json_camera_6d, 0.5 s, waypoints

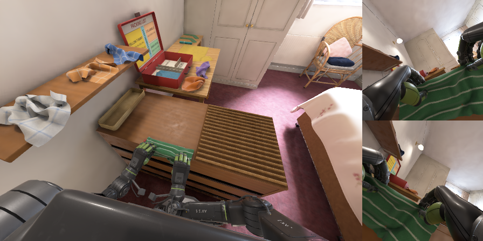R -14 193 630, 4 -34 94, 15 -93 -34, 3, tips 15 41 123, 21 57 126, 4 60 126, -13 62 121, -27 54 109. L -149 159 660, 47 -24 85, -16 92 35, 9, tips 15 -38 122, 21 -63 125, 4 -63 125, -12 -65 121, -27 -63 110. Base. Head 12 50. Camera 1309, 0 -64 -76
{"right": {"position": [-0.014, 0.193, 0.630], "rotation": [-0.988, -0.156, -0.016, 0.152, -0.927, -0.343], "gripper": 0.003, "thumb": [0.015, 0.041, 0.123], "index": [0.021, 0.057, 0.126], "middle": [0.004, 0.060, 0.126], "ring": [-0.013, 0.062, 0.121], "little": [-0.027, 0.054, 0.109]}, "left": {"position": [-0.149, 0.159, 0.660], "rotation": [0.868, 0.299, -0.396, -0.158, 0.923, 0.350], "gripper": 0.009, "thumb": [0.015, -0.038, 0.122], "index": [0.021, -0.063, 0.125], "middle": [0.004, -0.063, 0.125], "ring": [-0.012, -0.065, 0.121], "little": [-0.027, -0.063, 0.110]}, "base": [0.000, 0.000, 0.000], "head": [0.208, 0.872]}

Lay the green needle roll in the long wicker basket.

{"right": {"position": [-0.014, 0.191, 0.628], "rotation": [-0.987, -0.161, -0.017, 0.158, -0.935, -0.317], "gripper": 0.000, "thumb": [0.016, 0.046, 0.121], "index": [0.021, 0.050, 0.123], "middle": [0.004, 0.053, 0.125], "ring": [-0.013, 0.061, 0.121], "little": [-0.027, 0.053, 0.109]}, "left": {"position": [-0.149, 0.155, 0.657], "rotation": [0.869, 0.292, -0.399, -0.165, 0.932, 0.323], "gripper": 0.000, "thumb": [0.017, -0.054, 0.116], "index": [0.021, -0.051, 0.121], "middle": [0.004, -0.057, 0.123], "ring": [-0.012, -0.065, 0.120], "little": [-0.028, -0.061, 0.109]}, "base": [0.000, 0.000, 0.000], "head": [0.206, 0.872]}
